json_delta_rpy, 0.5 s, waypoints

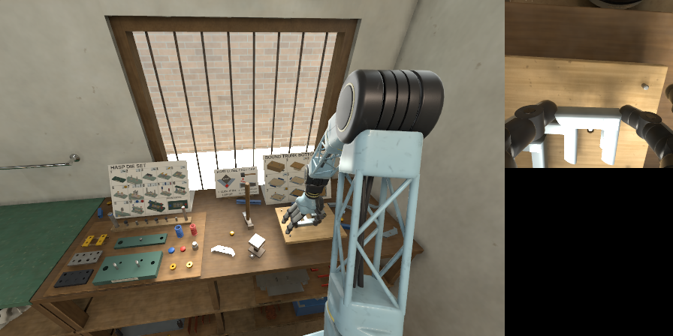R 575 -189 120, -1 0 -100, 8 100 0, 71, tips 0 -49 176, 30 94 176, 0 46 178, -30 96 176. Base. Head -12 33. Camera 26 185 837, 82 -18 -55, -21 -98 0

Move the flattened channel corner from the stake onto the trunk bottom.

{"arm": {"position": {"x": -1.2, "y": -1.2, "z": -27.1}, "grip": 0.37, "thumb": {"thumb_x": 0.0, "thumb_y": 8.5, "thumb_z": -0.9}, "index": {"index_x": 0.0, "index_y": 0.1, "index_z": -0.1}, "middle": {"middle_x": 0.0, "middle_y": -12.2, "middle_z": -1.8}, "ring": {"ring_x": 0.0, "ring_y": -0.4, "ring_z": 0.2}}, "base": {"forward": 0.2, "left": 0.0, "turn_left": 0.0}}
